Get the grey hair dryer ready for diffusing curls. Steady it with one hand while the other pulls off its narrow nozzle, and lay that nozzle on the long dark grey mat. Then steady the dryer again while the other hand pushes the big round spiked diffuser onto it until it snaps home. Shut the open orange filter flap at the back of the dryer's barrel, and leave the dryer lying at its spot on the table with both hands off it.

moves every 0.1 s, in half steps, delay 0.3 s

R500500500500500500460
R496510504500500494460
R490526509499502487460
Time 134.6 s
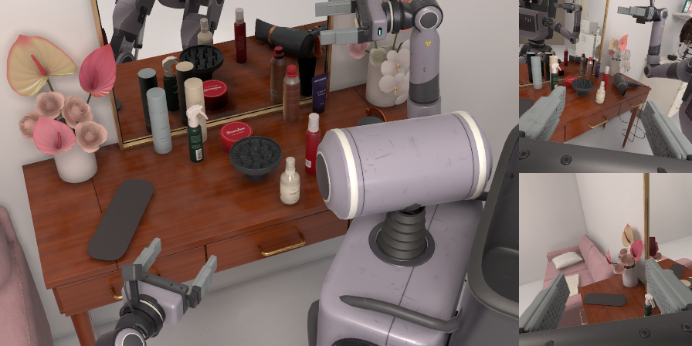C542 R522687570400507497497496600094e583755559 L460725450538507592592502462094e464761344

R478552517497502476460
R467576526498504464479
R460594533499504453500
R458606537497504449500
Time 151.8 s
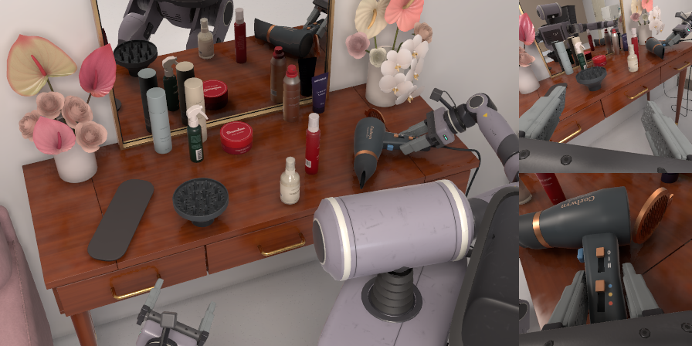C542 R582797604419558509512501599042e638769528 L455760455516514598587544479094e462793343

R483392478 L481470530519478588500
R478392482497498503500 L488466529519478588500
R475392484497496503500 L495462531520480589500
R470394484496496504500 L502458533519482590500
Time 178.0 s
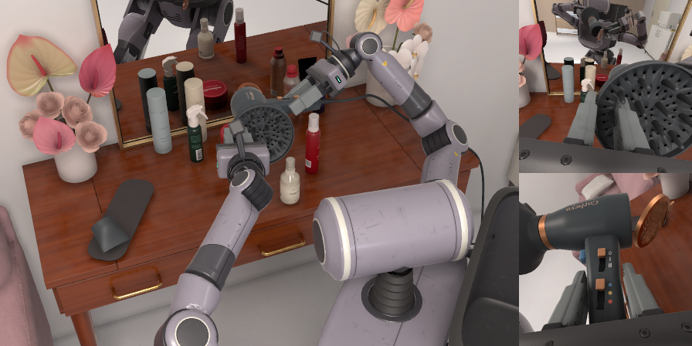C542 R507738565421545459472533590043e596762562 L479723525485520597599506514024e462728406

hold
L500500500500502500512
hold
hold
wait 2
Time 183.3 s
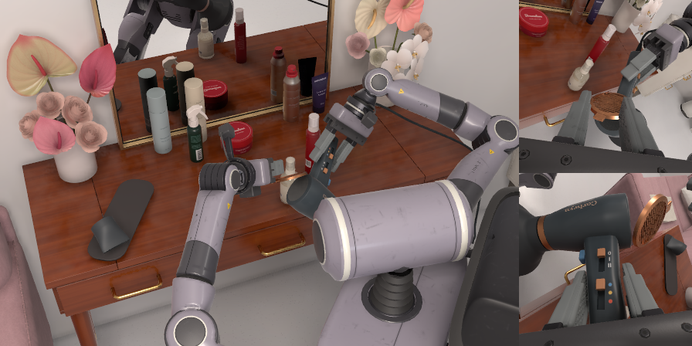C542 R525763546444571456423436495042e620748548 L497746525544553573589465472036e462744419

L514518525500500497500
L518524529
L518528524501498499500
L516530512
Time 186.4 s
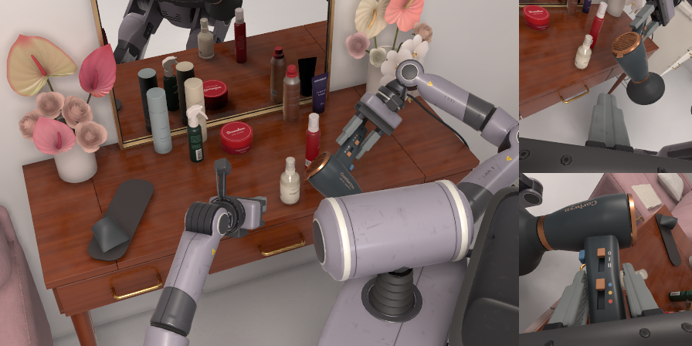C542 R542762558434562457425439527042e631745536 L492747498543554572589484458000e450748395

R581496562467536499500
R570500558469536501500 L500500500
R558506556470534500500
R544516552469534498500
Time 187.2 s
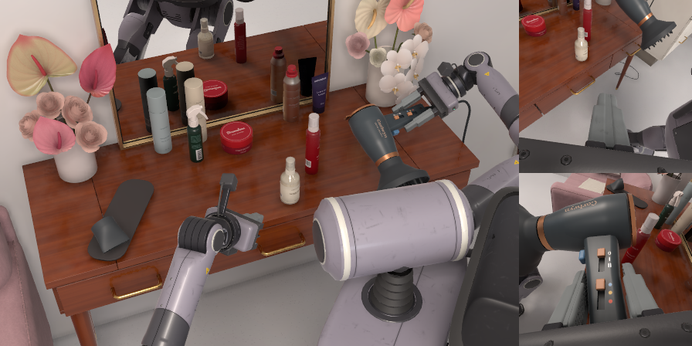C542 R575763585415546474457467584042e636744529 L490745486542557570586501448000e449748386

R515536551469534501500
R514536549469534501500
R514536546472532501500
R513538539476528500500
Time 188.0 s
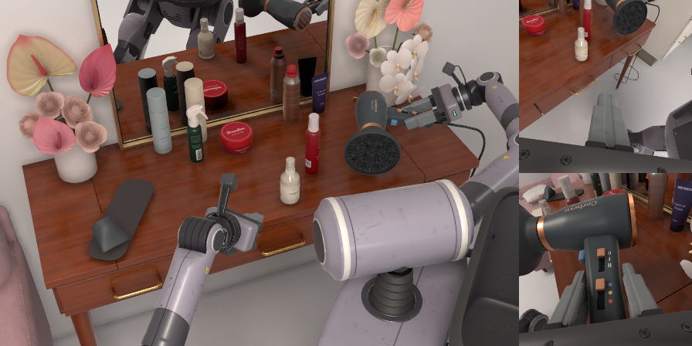C542 R582780606409542500504509600042e633747534 L490745486542557570586500448000e449748386

R501548501
R500540500
R499534499
R500522497
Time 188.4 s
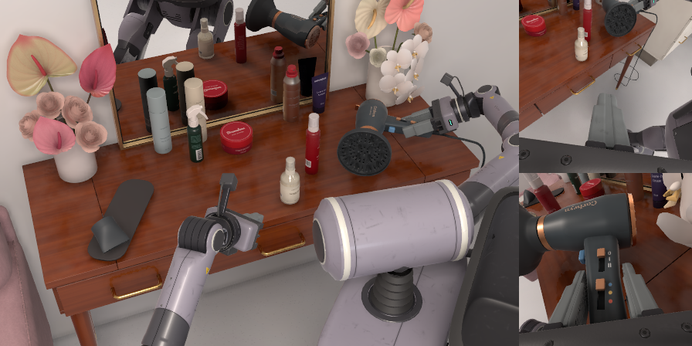C542 R583791609409542505513516598042e632752537 L490745486542557570586500448000e449748386

R500514497
R500506500
R500506500
hold
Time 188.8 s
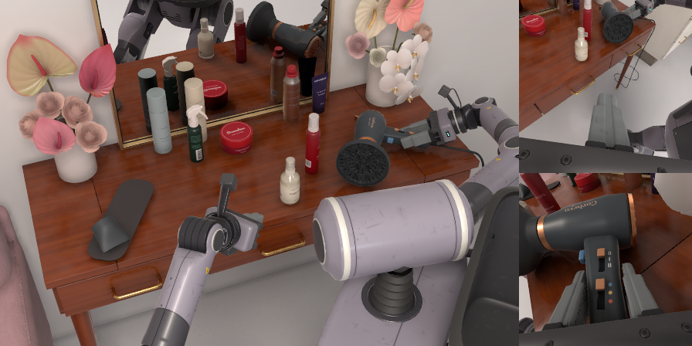C542 R583798609409542505513516598042e632754538 L490745486542557570586500448000e449748386

hold
hold
hold
hold
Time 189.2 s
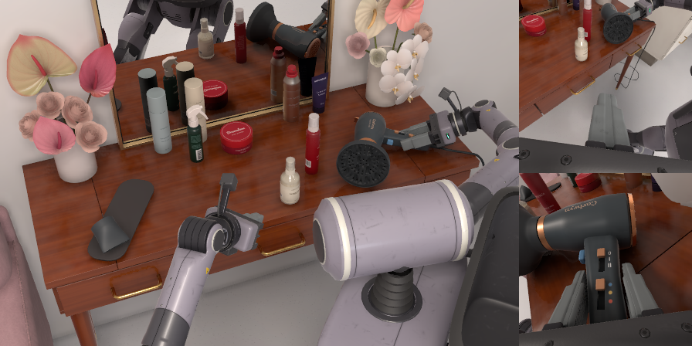C542 R583799609409540504512517598042e631755538 L490745486542557570586500448000e449748386

hold
hold
hold
R500498500499500501500
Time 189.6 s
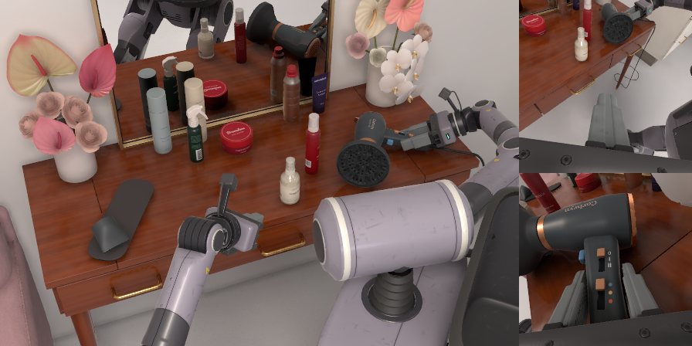C542 R583799609409540504512517598042e631755538 L490745486542557570586500448000e449748386

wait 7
R500500500500500500528 L499500499500500500540
L499500499500500500540
L500500500500500500540
L500500500500500500540
L500500500500500500540
L500500500500500500540
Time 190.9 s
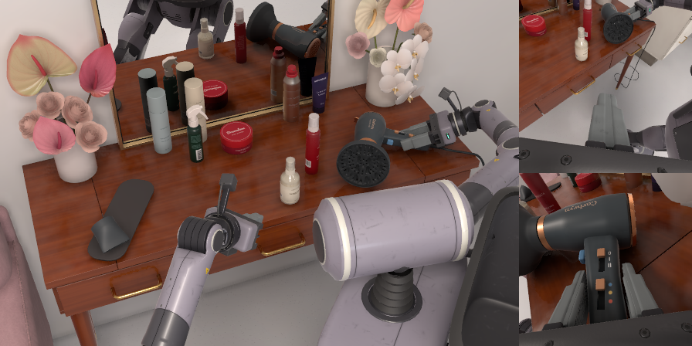C542 R583799609409541504512517598047e631755538 L490745486542557570586500448003e449748386

L500500500500500500522
hold
hold
hold
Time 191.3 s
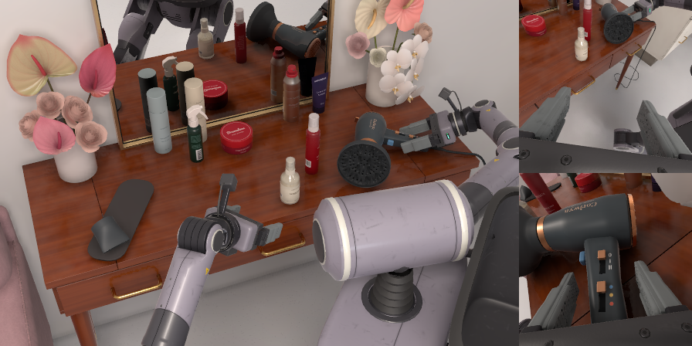C542 R583799609409540504512517598070e631755538 L490745486542557570586500448083e449748386

hold
R500500500501500499500
R500500500504502499500
R503492500
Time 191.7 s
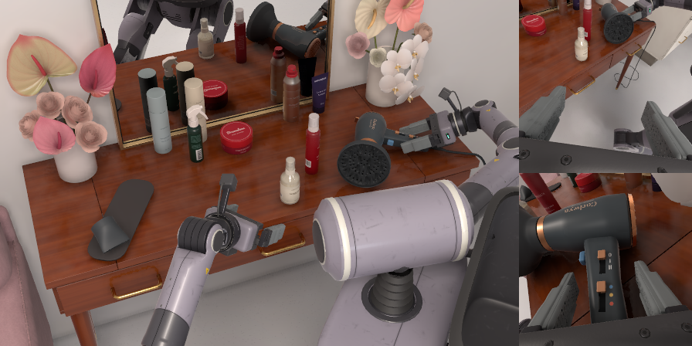C542 R583799609409540504512517598070e631755538 L490745486542557570586500448094e449748386

R506478498
R510462499
R516446500501498499500
R518428500506496492500
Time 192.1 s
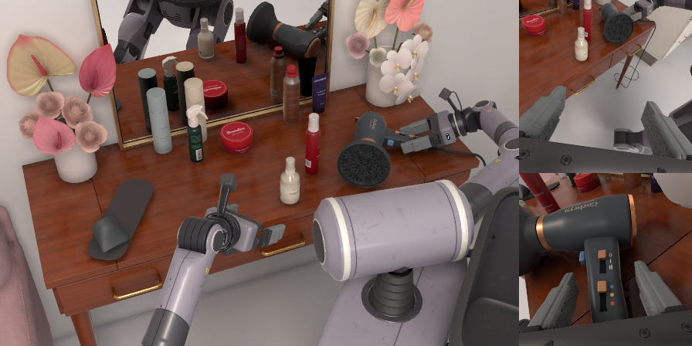C542 R583799609409541506513515598070e632755537 L490745486542557570586500448094e449748386

R518414500509494486500
R517408498511492482500
R517406498514492480500
R513424499512492484500
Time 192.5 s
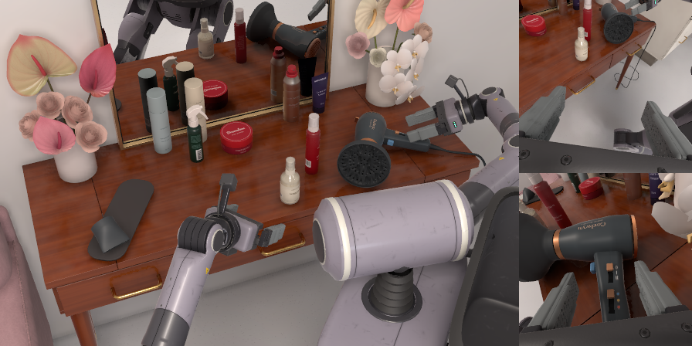C542 R587785609411545505512512599070e632747535 L490745486542557570586500448094e449748386

R508448501509494489500
R504476502506496495500
hold
hold
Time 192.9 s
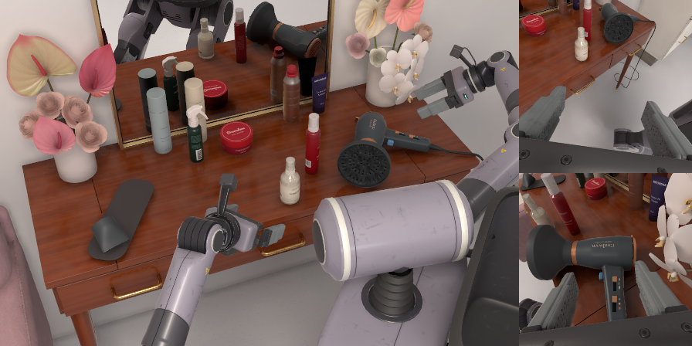C542 R590768608417555505507502600070e630739534 L490745486542557570586501448094e449748386

hold
hold
hold
hold
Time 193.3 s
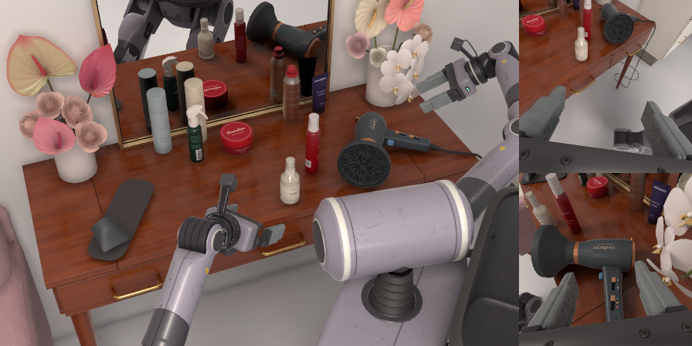C542 R590765608418557505506500600070e630738534 L490745486542557570586500448094e449748386

R501500501
hold
hold
hold
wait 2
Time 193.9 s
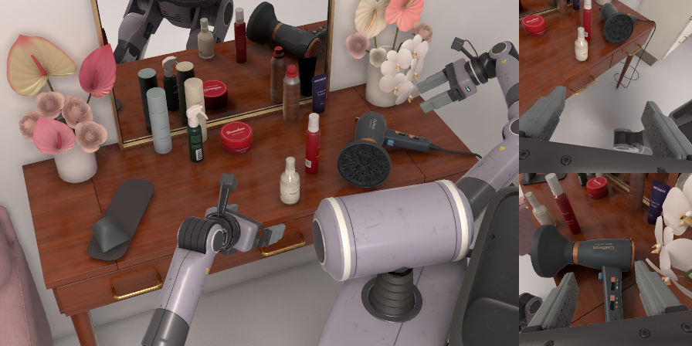C542 R591765609418557505506500600070e630738534 L490745486542557570586500448094e449748386

hold
hold
hold
hold
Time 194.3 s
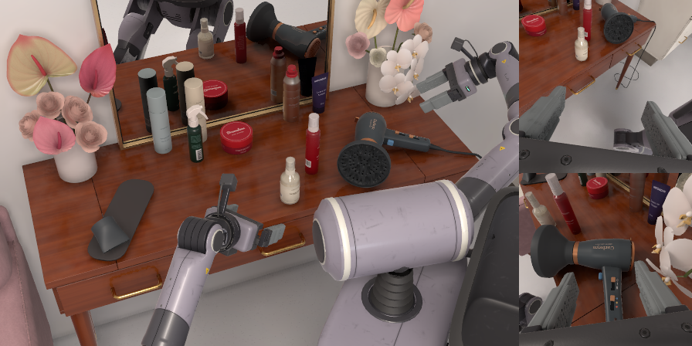C542 R590765609418557505506500600070e630738534 L490745486542557570586500448094e449748386

hold
hold
hold
hold
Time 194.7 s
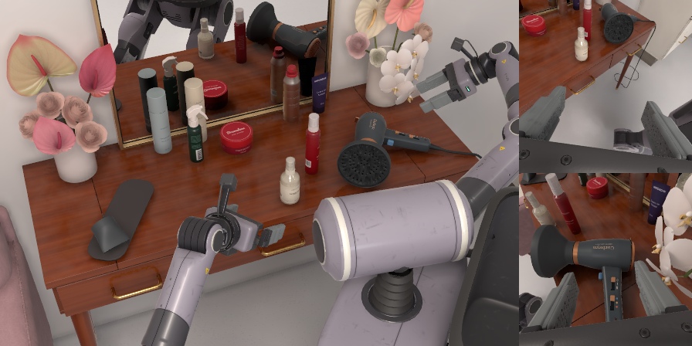C542 R590765609418557505506500600070e630738534 L490745486542557570586500448094e449748386

done
